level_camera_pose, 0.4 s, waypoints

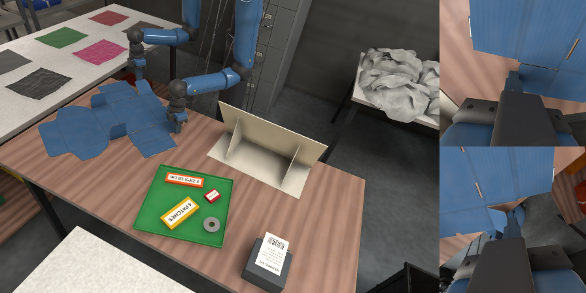R -322 799 1249, -1 100 1, -58 -1 81, 0. L -90 851 931, 1 100 -1, -58 2 81, 0. Base. Camera 863, 9 70 70, 99 -12 0
R419700562499600501442499581000 L478713483501600499442502581000 B500500500

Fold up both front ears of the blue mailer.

R427699551500600500442500581000 L477713484500600500442500581000
